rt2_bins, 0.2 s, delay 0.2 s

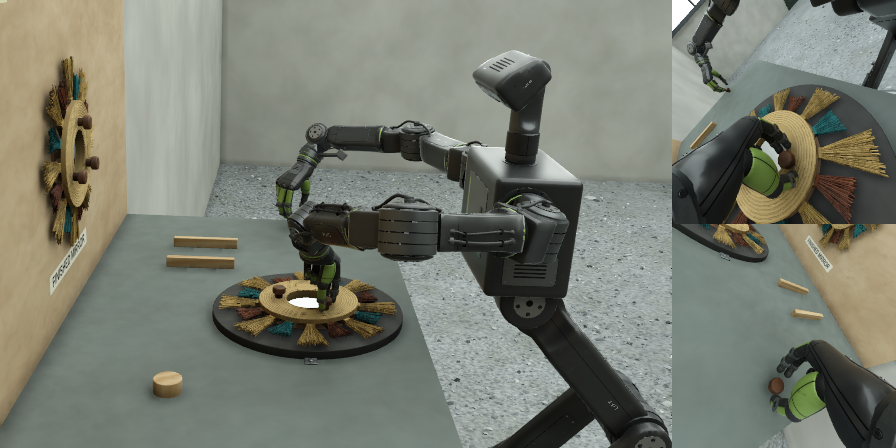R 458 -586 883, 0 0 -100, 70 71 0, 34, tips 14 22 124, 24 71 125, 7 71 125, -10 41 66, -21 39 59. L 401 53 901, 0 0 -100, 30 96 0, 34, tips 15 -22 124, 24 -71 126, 6 -71 125, -10 -40 63, -21 -39 58. Base. Camera 508 1628 1580, -7 -95 -31, -100 6 6

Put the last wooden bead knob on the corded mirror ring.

0 128 128 128 128 128 128 166 128 128 128 128 128 128 128 128 128 128 128 128 128 128 128 128 128 128 128 128 152 165 128 128 128 128 128 128 128 128 128 128 128 129 128 128 128 128 128 128
